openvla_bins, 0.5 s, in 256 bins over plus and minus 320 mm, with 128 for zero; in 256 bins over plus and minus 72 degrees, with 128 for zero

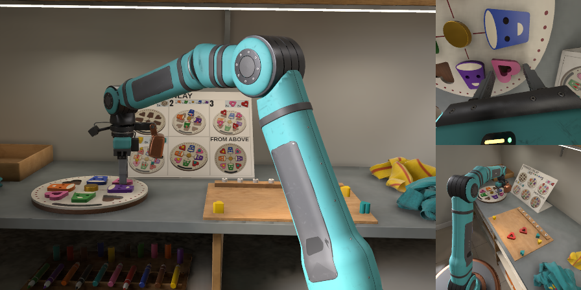R -274 92 1422, -2 98 18, -14 -19 97, 60. Camera 404, 2 -98 -19

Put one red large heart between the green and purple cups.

156 121 122 129 137 130 140
